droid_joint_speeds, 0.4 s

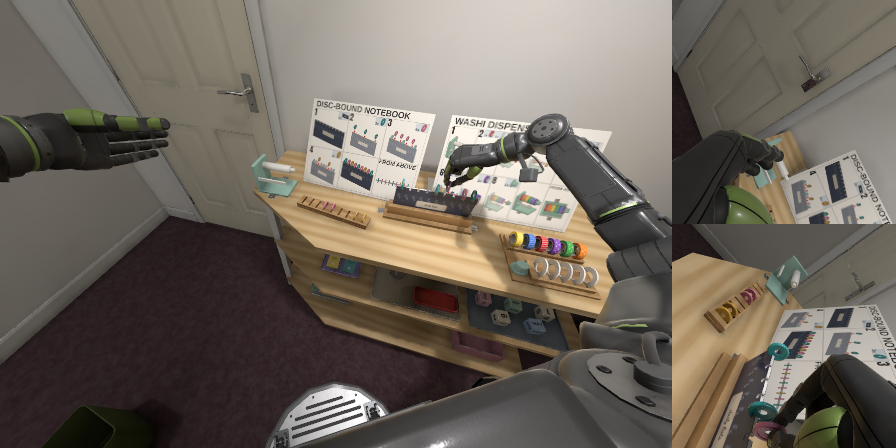R joints 50 69 -32 74 103 -70 -65, 533 -466 157, 28 -3 -96, 57 81 14, 0, tips 15 40 124, 16 54 125, 7 45 63, -10 43 56, -22 42 51. L joints 58 52 -23 119 65 -71 120, 522 170 389, 39 -90 -20, -83 -44 34, 96, tips 15 12 123, 21 -106 124, 4 -106 125, -13 -107 122, -28 -104 102. Torso joints 356. Base. Camera 100 -20 545, 67 -16 -73, -24 -97 0

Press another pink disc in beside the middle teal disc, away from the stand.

[-0.04, 0.00, 0.00, 0.01, 0.00, 0.05, 0.01, 1.00, 0.000, 0.000, 0.000, 0.000, 0.000, 0.000, 0.000, 0.000, 0.000, 0.000, 0.000, 0.000, 0.000, 0.000, 0.000, 0.00, 0.00, 0.00, 0.00, 0.00, 0.00, 0.00, 0.00, 0.000, 0.000, 0.000, 0.000, 0.000, 0.000, 0.000, 0.000, 0.000, 0.000, 0.000, 0.000, 0.000, 0.000, 0.000, 0.000, 0.000, 0.000, 0.000]
